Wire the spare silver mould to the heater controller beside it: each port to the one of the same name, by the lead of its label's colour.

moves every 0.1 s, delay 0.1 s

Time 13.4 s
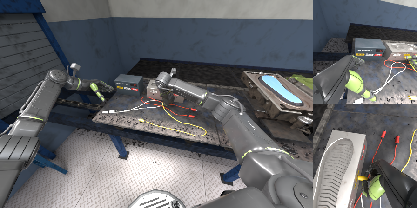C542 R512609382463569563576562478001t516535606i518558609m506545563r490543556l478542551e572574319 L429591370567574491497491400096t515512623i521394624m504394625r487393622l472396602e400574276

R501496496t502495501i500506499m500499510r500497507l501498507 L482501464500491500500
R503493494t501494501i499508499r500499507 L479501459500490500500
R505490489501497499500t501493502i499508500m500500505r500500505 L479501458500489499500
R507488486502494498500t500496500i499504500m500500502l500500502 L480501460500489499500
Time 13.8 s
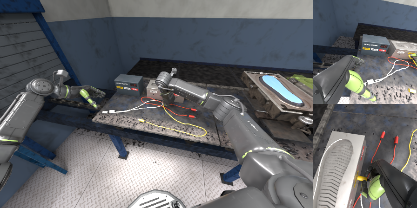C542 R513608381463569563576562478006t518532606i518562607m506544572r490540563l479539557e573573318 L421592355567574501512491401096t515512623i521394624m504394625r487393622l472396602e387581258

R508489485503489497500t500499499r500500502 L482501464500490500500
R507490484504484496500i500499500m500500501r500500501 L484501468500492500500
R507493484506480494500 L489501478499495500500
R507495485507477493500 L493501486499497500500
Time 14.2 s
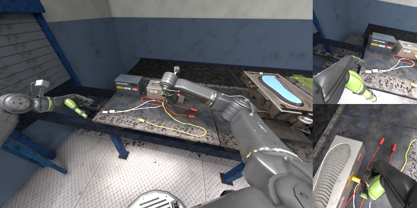C542 R516604375456567559581559493011t518528606i517566607m506544574r490540566l479539559e581572316 L413593340566574512527492404096t515512623i521394624m504394625r487393622l472396602e377583240

R506496486507476493500 L497500493
R506496486507475493500
R506496486507475493500 L500499499500500500500
R506496485507475493500
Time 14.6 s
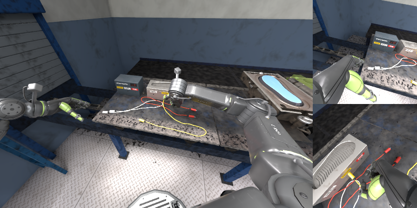C542 R518602368444567549583549528011t518529606i517565607m506544574r490540566l479539559e593570311 L411593336566574513529491405096t515512623i521394624m504394625r487393622l472396602e376582236

R505495485507475493500
R505494486507475493500
R505495486508475493500
R505495486508475493500
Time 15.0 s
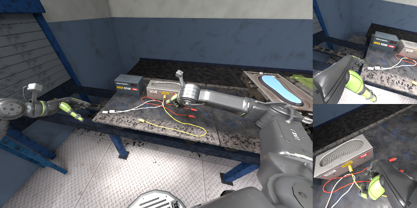C542 R520600362436569533570535562011t518529606i517565607m506544574r490540566l479539559e604568303 L411593336566574513530491405096t515512623i521394624m504394625r487393622l472396602e375582236

R505495486507475493500
R505495485507475493500
R504495485507475493500
R504495486507475493500
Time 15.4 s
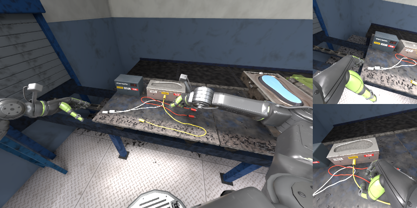C542 R522599355434573517544520587011t518529606i517565607m506544574r490540566l479539559e613564294 L411593336566574513530491405096t515512623i521394624m504394625r487393622l472396602e375583236

R504495486507475493500
R504495486507475493500
R503494487507477494500
R502495489506481495500
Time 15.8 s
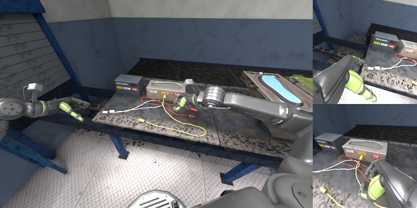C542 R524597349439579501510507599011t518529606i517565607m506544574r490540566l479539559e619561287 L411593337566574513530491405096t515512623i521394624m504394625r487393622l472396602e375583236

R501496492504487496500
R501498494503491498500
hold
R500499498500499499500
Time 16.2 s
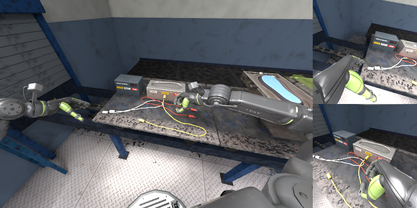C542 R525596345444582494490501600011t518529606i517565607m506544574r490540566l479539559e621559284 L411593337566574513530491405096t515512623i521394624m504394625r487393622l472396602e375583236

hold
hold
hold
hold
B500502499
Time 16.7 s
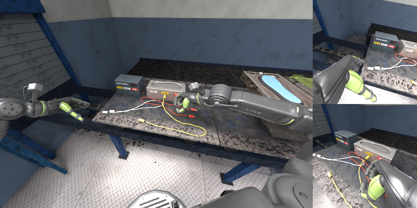C542 R525596345445583493488500599011t518529606i517565607m506544574r490540566l479539559e621559284 L411593337566574513530491405096t515512623i521394624m504394625r487393622l472396602e375583236

B502509494
R499499499 B504518488
B507528482
B509537477
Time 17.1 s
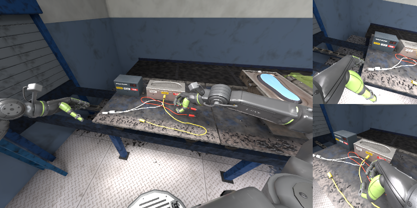C542 R524596345444583493488500599011t518529606i517565607m506544574r490540566l479539559e620559284 L410593336565574513530491405096t515512623i521394624m504394625r487393622l472396602e375583235

B510545472
B511551467
B512556463
B516564460
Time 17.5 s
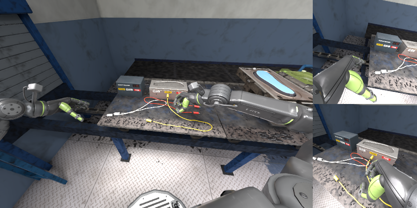C542 R525596345445583493488500599011t518529606i517565607m506544574r490540566l479539559e621560284 L411594337566574513530491405096t515512623i521394624m504394625r487393622l472396602e376583236

B520568456
B518567456
B516567457
B514565458
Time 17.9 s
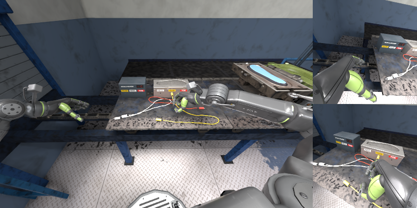C542 R524596345445584493488501599011t518529606i517565607m506544574r490540566l479539559e625560287 L411595337567573513530490405096t515512623i521394624m504394625r487393622l472396602e381583234

B512562457
B511558459
B510552465
B511548470
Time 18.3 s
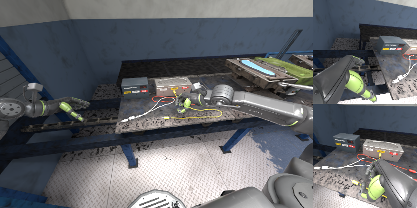C542 R526596345444583494488499599011t518529606i517565607m506544574r490540566l479539559e623559286 L412592337565575514529492405096t515512623i521394624m504394625r487393622l472396602e377582236

B511542474
B509534478
B506524484
B504515490
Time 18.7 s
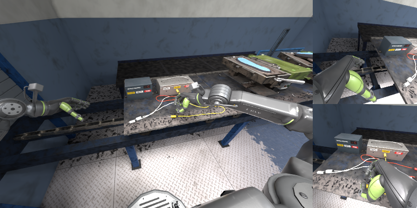C542 R526596345445583493488500599011t518529606i517565607m506544574r490540566l479539559e624559284 L412594337566574513529491405096t515512623i521394624m504394625r487393622l472396602e378583235

hold
hold
hold
hold
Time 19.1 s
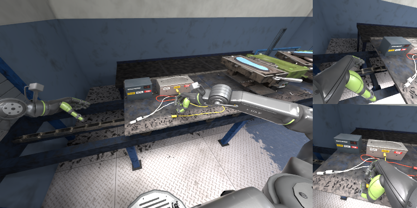C542 R526596345445583493488500599011t518529606i517565607m506544574r490540566l479539559e622559284 L412593337566574513529491405096t515512623i521394624m504394625r487393622l472396602e376583237

hold
hold
hold
hold
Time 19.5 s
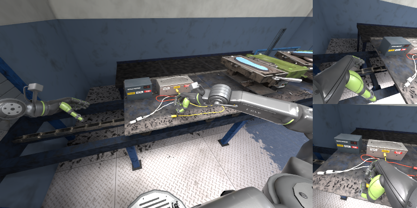C542 R525596345445583493488500599011t518529606i517565607m506544574r490540566l479539559e622560284 L411593337566574514530491405096t515512623i521394624m504394625r487393622l472396602e376583237

R503505501
R505511502500501500500
R507519503500502501500
R508525503
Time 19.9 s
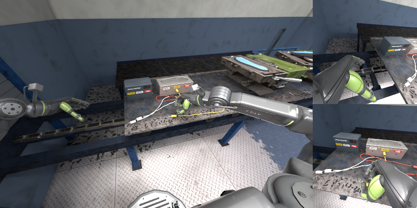C542 R526598345445583494488500599011t518529606i517565607m506544574r490540566l479539559e622560284 L412593337566574514530491405096t515512623i521394624m504394625r487393622l472396602e376583237

R507529502500501500500
R505527501500501500500
R503520501
R501512501
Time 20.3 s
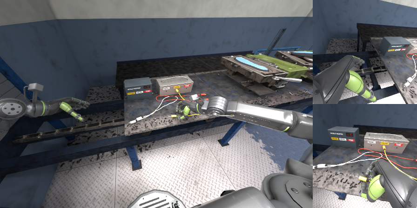C542 R529610346444583495490500600011t518529606i517565607m506544574r490540566l479539559e623562282 L412593337566574514530491405096t515512623i521394624m504394625r487393622l472396602e376583237

R501506501
hold
hold
hold
R500500501
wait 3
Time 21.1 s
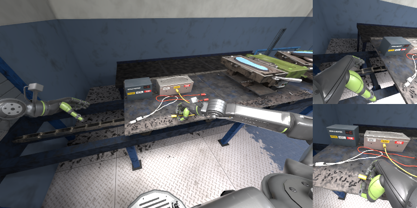C542 R529612346444583495491500600011t518529606i517565607m506544574r490540566l479539559e622563283 L412593337566574514530491405096t515512623i521394624m504394625r487393622l472396602e376583237

hold
hold
R501501503
R502502503
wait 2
R501500501
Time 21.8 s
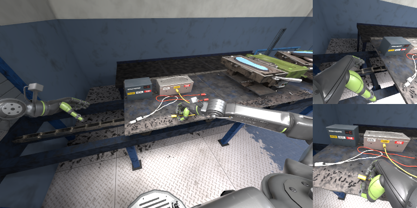C542 R529613346444583495490500600011t518529606i517565607m506544574r490540566l479539559e622563283 L412593337566574514530491405096t515512623i521394624m504394625r487393622l472396602e376583237

hold
R500502503
R498506506500501500500
R496510508
R497514508500501500500
R498514506
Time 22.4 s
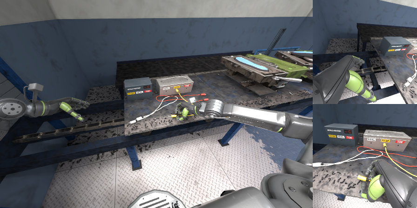C542 R528615348444583495491500600011t518529606i517565607m506544574r490540566l479539559e621564284 L412593337566574514530491405096t515512623i521394624m504394625r487393622l472396602e376583237

R500511503
R500506501t500505500i501495500
R501505500
hold
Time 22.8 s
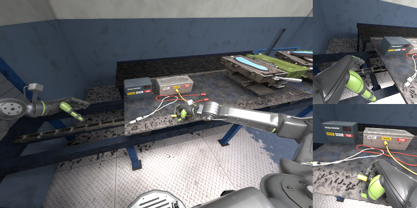C542 R527619350444583496492499600010t518529606i518564608m506544574r490540566l479539559e620566286 L412593337566574514530491405096t515512623i521394624m504394625r487393622l472396602e376583237

Ri500495500
hold
Rt499499500i499500500
Rt500502498i501496498m500500499r500500499
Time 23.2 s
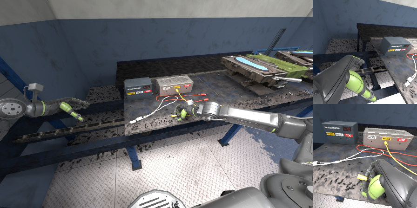C542 R527619350444583496492499600003t518533606i518559608m506544574r490540566l479539559e620566286 L412593337566574514530491405096t515512623i521394624m504394625r487393622l472396602e376583237

Rt500507497i501492496m500500497r500500497l500500498
Rt501510495i502489494l501500497
Rt501510496i502490495m500500497r500500497
R500504499i502490495m500500497r500500497l501501497
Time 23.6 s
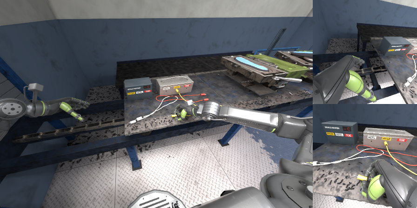C542 R527619350444583497492499600002t518534605i519557607m506544572r490540564l479539558e620566286 L412593337566574514530491405096t515512623i521394624m504394625r487393622l472396602e376583237

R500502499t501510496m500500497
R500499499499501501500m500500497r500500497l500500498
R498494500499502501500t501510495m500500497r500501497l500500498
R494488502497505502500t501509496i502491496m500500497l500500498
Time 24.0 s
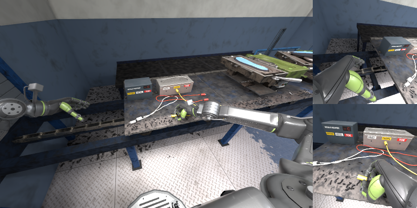C542 R527619350444583496492499600001t518534606i519557607m506544568r490540561l479540555e620566286 L412593337566574514530491405096t515512623i521394624m504394625r487393622l472396602e376583237

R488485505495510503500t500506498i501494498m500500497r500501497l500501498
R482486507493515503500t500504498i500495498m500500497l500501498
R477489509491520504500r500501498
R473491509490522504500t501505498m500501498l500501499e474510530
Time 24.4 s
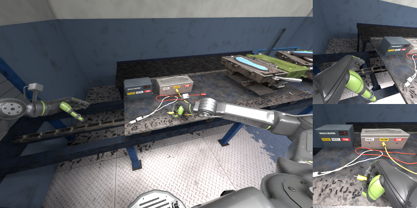C542 R523614351441581498503505600001t518534606i519557608m506544565r490541558l479541552e617567290 L412593337566574514530491405096t515512623i521394624m504394625r487393622l472396602e376583237

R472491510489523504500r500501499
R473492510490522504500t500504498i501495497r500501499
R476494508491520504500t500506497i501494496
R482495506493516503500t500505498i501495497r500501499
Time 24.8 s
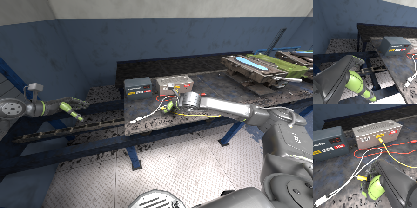C542 R510609356437577507537523590002t518534606i518557608m506545563r490542556l478542551e604572303 L412593337566574514530491405096t515512623i521394624m504394625r487393622l472396602e376583237

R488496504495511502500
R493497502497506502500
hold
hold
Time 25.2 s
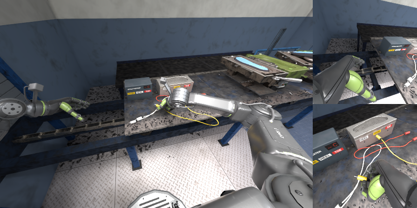C542 R504607357435575512552531580002t517534606i518557608m506545563r490543556l478542551e595573309 L412593337566574513530491405096t515512623i521394624m504394625r487393622l472396602e376583237

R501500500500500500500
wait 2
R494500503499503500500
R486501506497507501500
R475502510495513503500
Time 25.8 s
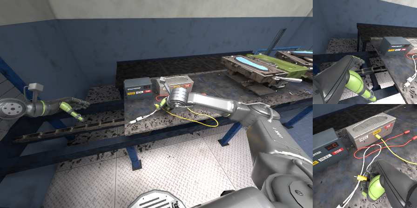C542 R503607358436575513553532578002t517534606i518557608m506545563r490543556l478542551e593574310 L412593337566574514530491405096t515512623i521394624m504394625r487393622l472396602e376583237

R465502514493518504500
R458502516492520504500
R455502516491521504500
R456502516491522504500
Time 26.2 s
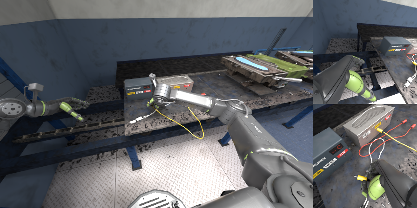C542 R488608364436574520568542560002t517534606i518557608m506545563r490543556l478542551e574576318 L412593337566574513530491405096t515512623i521394624m504394625r487393622l472396602e376583237

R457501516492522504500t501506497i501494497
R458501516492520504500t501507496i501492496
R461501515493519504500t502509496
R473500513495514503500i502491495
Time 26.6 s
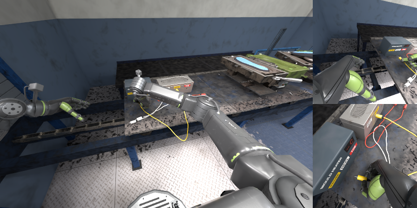C542 R469609371440574530579553530002t517534606i518557608m506545563r490543556l478542551e547575321 L412593337566574513530491405096t515512623i521394624m504394625r487393622l472396602e376583237

R484500511497508502500t501511495i502490494
R493500508499504501500
R498500504t501507496i502493496
Rt501504498i501495498
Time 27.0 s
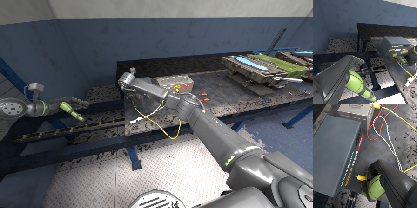C542 R460610376442574534581556514002t518534606i518557608m506545563r490543556l478542551e533571319 L412593337566574513530491405096t515512623i521394624m504394625r487393622l472396602e377583237

hold
hold
hold
hold
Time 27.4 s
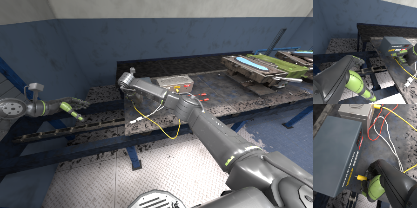C542 R460610376442574535581556515002t518534606i519557608m506545563r490543556l478542551e532571319 L412593337566574513530491405096t515512623i521394624m504394625r487393622l472396602e377583237

hold
hold
R502498498
hold
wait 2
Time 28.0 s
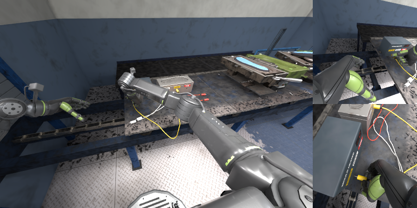C542 R461609376442574535581556515002t518534606i519557608m506545563r490543556l478542551e533571319 L412593337566574513530491405096t515512623i521394624m504394625r487393622l472396602e377583237

R500499500
R499499500
R499498502
R499498503
R500499504
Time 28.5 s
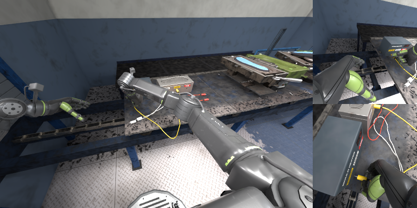C542 R460609376442574535581556515002t518534606i519557608m506545563r490543556l478542551e532571319 L412593337566574513530491405096t515512623i521394624m504394625r487393622l472396602e377583237

R500499504
R500499504
R500499503
hold
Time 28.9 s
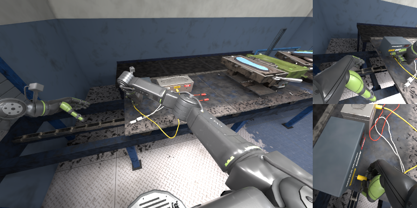C542 R459609378442574535581556515002t518534606i519557608m506545563r490543556l478542551e531570319 L412593337566574513530491405096t515512623i521394624m504394625r487393622l472396602e377583237

hold
Rt500506498i501494497
Rt500505498
hold
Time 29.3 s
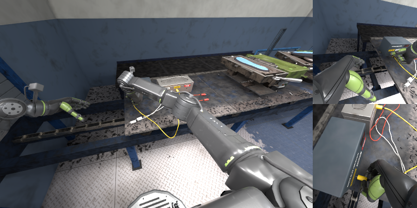C542 R459609379442574535581556515002t518534606i518557608m506545563r490543556l478542551e530570319 L412593337566574513530491405096t515512623i521394624m504394625r487393622l472396602e377583237

hold
R501500501t501509496i502491495m500500501r500500501
Rt501512494i502488493
R500499503t502514493i503487492
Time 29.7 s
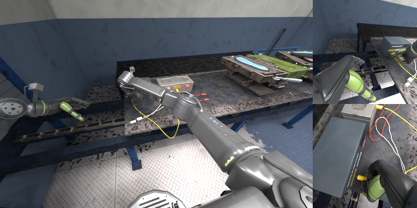C542 R459609379442574535581556515002t517534606i518557608m506545563r490543556l478542551e530570319 L412593337566574513530491405096t515512623i521394624m504394625r487393622l472396602e377583237

R500499504t502513493i503487493r499500499
R499499505t502515492i503486491m500500499
R499499506t503517490i504483489
R500499507t503519489i504481488
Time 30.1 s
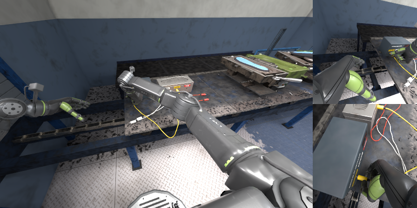C542 R459609380442574534581556515001t517535606i518557608m506545563r490543556l478542551e529569319 L412593337566574513530491405096t515512623i521394624m504394625r487393622l472396602e377583237

R500499507t504521487i505479486
R500499506t504524484i505477483
R500499505i505477482
Ri506476482
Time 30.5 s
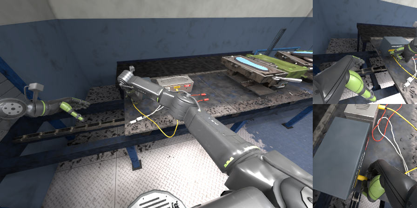C542 R458609382443574534581556514001t517535606i518557608m506545562r489543556l478542551e527568319 L412593337566574514530491405096t515512623i521394624m504394625r487393622l472396602e376583237

hold
hold
R501499502
R501500499t503519489i504481487
R501500499t501507496i501493496
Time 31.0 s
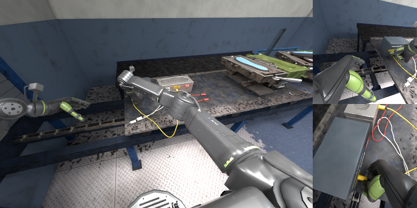C542 R458609382442574535581556515001t516535606i518557609m506545562r489543556l478542551e527568319 L412593337566574514530491405096t515512623i521394624m504394625r487393622l472396602e376583237

R501500499499500500500t500499500i500501500
Rt500496501i500503500
Rt500495501i500505500
Rt500493500i499507500m500499505r500500503l501498502
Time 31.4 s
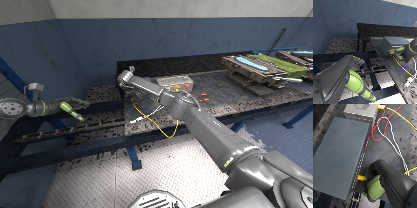C542 R459609381443574535581556514003t516534606i518559608m506545562r489543556l478542551e528568318 L412593337566574513530491405096t515512623i521394624m504394625r487393622l472396602e377583237

Rt501496500m500499506r500499504l501497503
Rt501500500i499502500m500501507r500498507l500499504
R502498499m500500506r500499504l500499503
R503496498i500499499m500500505r500500504
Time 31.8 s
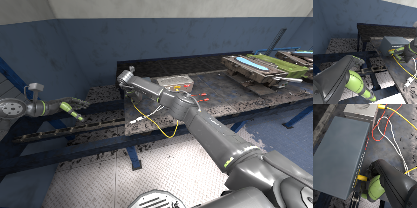C542 R458610381442574534581556514012t517528607i517566608m506544568r490541560l478539554e528568318 L412593337566574513530491405096t515512623i521394624m504394625r487393622l472396602e377583237

R505494497m500499504r500500502l501500502
R508490493501497500500r500500502l501500502
R511488490503494500500t500499500r500500502
R512490486505489499500l500500502
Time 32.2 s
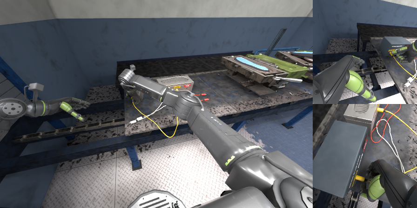C542 R461606379442574534581556517009t517530607i518565608m507544574r490541564l479539557e531568319 L412593337566574513530491405096t515512623i521394624m504394625r487393622l472396602e377583237

R510493483506484498500
R508496480508479498500r500499501l500500502
R506498480509476498500
R505499480509474497500
